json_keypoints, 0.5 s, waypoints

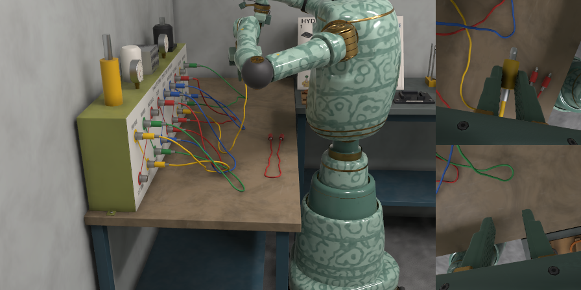R 367 -326 1116, 17 0 -98, 0 -100 0, 34. L 378 80 1069, 10 -42 -90, -98 -21 -1, 17. Base. Camera 176 1925 1586, 15 -91 -39, -99 -15 -3
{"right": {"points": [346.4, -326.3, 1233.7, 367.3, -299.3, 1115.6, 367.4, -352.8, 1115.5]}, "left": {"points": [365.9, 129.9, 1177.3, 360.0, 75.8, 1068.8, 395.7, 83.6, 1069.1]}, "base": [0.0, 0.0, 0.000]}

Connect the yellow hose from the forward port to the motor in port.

{"right": {"points": [346.7, -329.2, 1233.3, 367.9, -301.7, 1115.3, 368.1, -355.2, 1115.0]}, "left": {"points": [366.6, 128.2, 1177.6, 368.2, 76.0, 1069.1, 388.3, 80.3, 1069.2]}, "base": [2.1, -2.3, -0.206]}
